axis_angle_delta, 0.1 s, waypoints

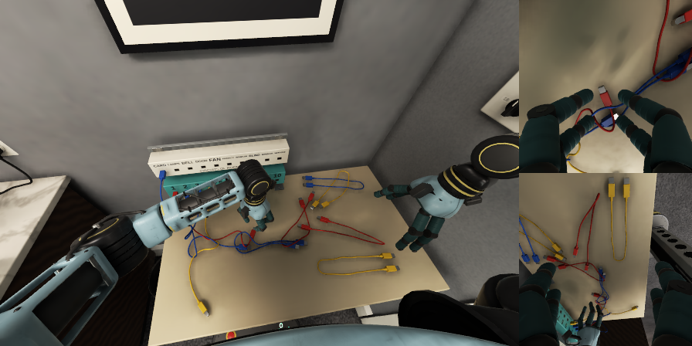R 282 -372 1021, 5 26 -97, -98 19 0, 112, tips 18 -66 131, 19 66 131, -19 66 131, -19 -66 131. L 409 -50 865, 0 -1 -100, -77 -64 1, 28, tips 18 22 131, 19 -22 131, -19 -22 131, -19 22 131. Base. Camera 128 -15 1449, 63 -11 -77, -17 -99 0

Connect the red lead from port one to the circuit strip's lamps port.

right position: 0.0 0.1 0.0; rotation: -0.93 0.19 -0.33 0.4; thumb: 0.0 0.0 0.0; index: 0.0 0.0 0.0; middle: 0.0 0.0 0.0; ring: 0.0 0.0 0.0
left position: 0.7 0.5 -2.5; rotation: 0.00 -0.01 1.00 22.4; gripper: 2.9; thumb: 0.0 0.0 0.0; index: 0.0 0.0 0.0; middle: 0.0 0.0 0.0; ring: 0.0 0.0 0.0
base: 0.0 0.0 0.0
